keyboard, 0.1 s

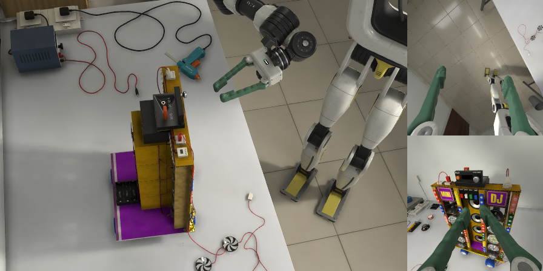R 108 1088 838, -85 24 -46, -49 -7 87, 20. L 808 792 445, -2 100 -4, -85 0 53, 124. Camera 1580, 5 84 54, 100 -5 0

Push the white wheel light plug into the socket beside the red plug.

R> d16 f17 s15 i2 q1 l1 z6
